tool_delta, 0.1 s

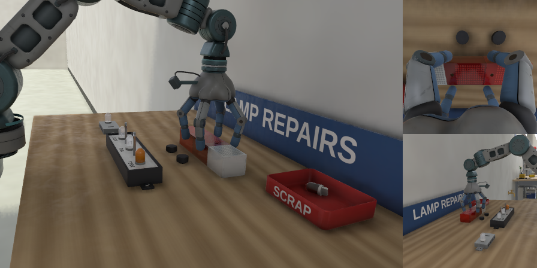R 32 227 799, 0 100 0, 36 0 93, 105, tips 0 -63 157, 63 0 158, 0 62 158, -62 0 157. Base. Camera 1130, 1 27 96, 100 -5 0

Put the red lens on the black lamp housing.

R500500514500500500501t500501500i500500500m500500500r500500501 B500500500
